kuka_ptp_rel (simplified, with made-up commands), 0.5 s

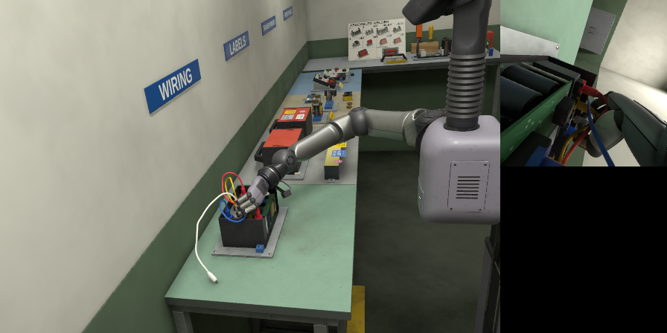R joints 80 51 89 101 -77 -14 -88, 586 -18 952, 83 24 -51, -22 97 11, 0, tips 12 30 90, 15 47 93, 5 38 53, -9 36 47. Torso joints 745. Base. Camera 236 927 1523, 27 -87 -40, -96 -24 -12

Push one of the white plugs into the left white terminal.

PTP_REL {A1 -1.73, A2 0.07, A3 1.22, A4 -0.55, A5 1.81, A6 -0.01, A7 -2.91}
GRIP(0.4)
